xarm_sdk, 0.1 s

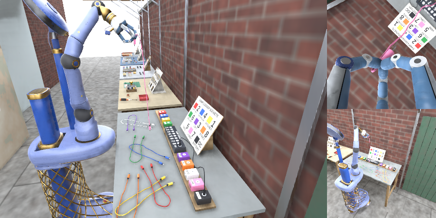R 408 -57 1569, 71 -32 -63, 11 93 -34, 0, tips 0 -8 133, 6 3 130, -6 7 134. Base. Camera 344 -1199 1618, 17 91 -38, 98 -19 -2
arm.set_servo_cartesian([407.6, -56.6, 1568.9, -151.5, 44.2, -166.1])
arm.set_gripper_position(0)
arm.move_thumb(0.0, -7.8, 133.1)
arm.move_index(6.2, 3.3, 129.7)
arm.move_middle(-5.8, 7.1, 134.2)
base.move(0.0, 0.0, 0.0)

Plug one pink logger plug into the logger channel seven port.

arm.set_servo_cartesian([407.5, -56.5, 1569.0, -151.5, 44.2, -166.1])
arm.set_gripper_position(12)
arm.move_thumb(0.0, 5.7, 122.6)
arm.move_index(-6.8, -3.7, 118.5)
arm.move_middle(12.1, -7.0, 116.0)
base.move(-0.1, -0.1, 0.0)
